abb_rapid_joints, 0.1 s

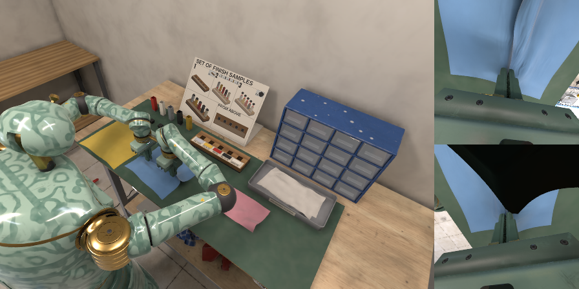R joints 94 28 -82 111 -133 119 133, 436 -84 47, 0 0 -100, 100 -1 0, 2. L joints 93 27 -85 110 -134 113 135, 441 75 21, 1 -1 -100, -100 1 -1, 3. Torso joints 273. Base. Camera 14 -582 884, 57 39 -72, 61 -79 5
T_ROB_R: MoveAbsJ [94.3,28.2,-82.3,111.3,-133.3,119.0,133.0], vmax, fine, tool0;
T_ROB_R: g_MoveTo 2.3;
T_ROB_L: MoveAbsJ [92.8,27.2,-85.4,110.0,-133.7,113.5,134.6], vmax, fine, tool0;
T_ROB_L: g_MoveTo 2.6;
Set_torso [272.6];
Set_base [0.0,0.0,0.0];

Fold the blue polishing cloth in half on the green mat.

T_ROB_R: MoveAbsJ [94.5,28.1,-82.3,111.2,-133.2,119.2,132.9], vmax, fine, tool0;
T_ROB_R: g_MoveTo 4.4;
T_ROB_L: MoveAbsJ [92.6,27.3,-85.6,109.9,-133.8,113.4,134.5], vmax, fine, tool0;
T_ROB_L: g_MoveTo 5.2;
